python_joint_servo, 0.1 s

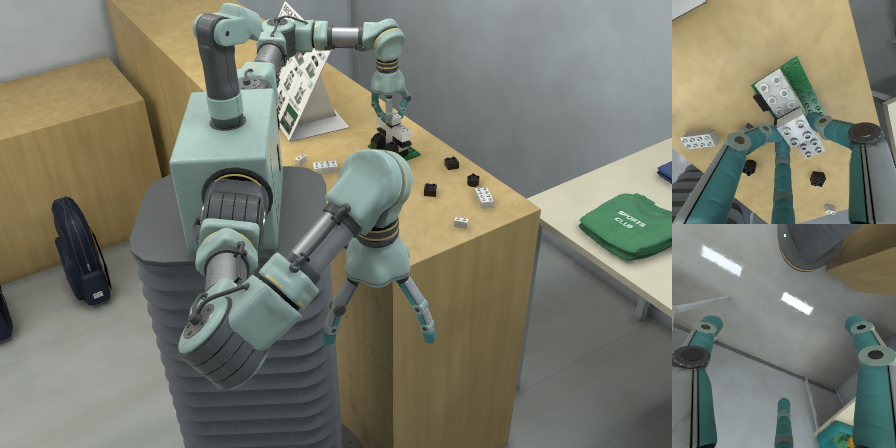R joints 169 81 -131 117 -136 164 117, 278 -441 1291, 0 0 -100, 89 46 0, 142, tips 0 -82 147, 71 41 147, -71 41 147. L joints 95 88 -97 95 -124 106 3, 366 580 1060, 1 1 -100, 87 49 2, 18, tips 0 36 146, 4 -5 145, -6 -5 145. Torso joints 482. Base. Camera 240 -1233 2048, -2 80 -59, 100 -2 -5
right.servo_j([2.958, 1.410, -2.280, 2.047, -2.371, 2.869, 2.049])
right.gripper.move(0.142)
right.move_thumb(0.000, -0.082, 0.147)
right.move_index(0.071, 0.041, 0.147)
right.move_middle(-0.071, 0.041, 0.147)
left.servo_j([1.658, 1.543, -1.692, 1.665, -2.166, 1.841, 0.058])
left.gripper.move(0.018)
left.move_thumb(0.000, 0.036, 0.146)
left.move_index(0.004, -0.005, 0.145)
left.move_middle(-0.006, -0.005, 0.145)
torso.move(0.482)
base.move(0.000, 0.000, 0.000)

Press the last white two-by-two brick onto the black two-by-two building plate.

right.servo_j([2.955, 1.409, -2.277, 2.047, -2.369, 2.867, 2.051])
left.servo_j([1.652, 1.542, -1.695, 1.662, -2.160, 1.828, 0.063])
left.gripper.move(0.020)
left.move_thumb(0.000, 0.013, 0.137)
left.move_index(-0.019, 0.010, 0.125)
left.move_middle(0.017, 0.010, 0.125)
